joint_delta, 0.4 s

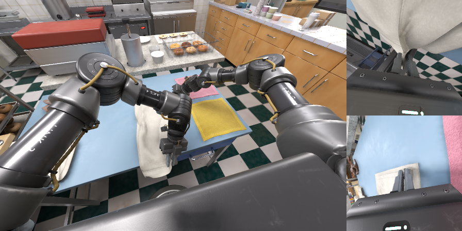R joints 88 31 -117 77 -18 6 -32, 703 -154 871, 43 56 -71, 4 -80 -60, 5. L joints 97 -22 -119 92 -63 40 30, 277 -45 868, -48 28 -83, 4 -94 -34, 15. Torso joints 723. Base. Head -14 52. Camera 123 -19 1412, 60 -15 -78, -25 -97 0

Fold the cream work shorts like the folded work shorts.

R531539502553480495504526 L537519535520501490503515 B500500500
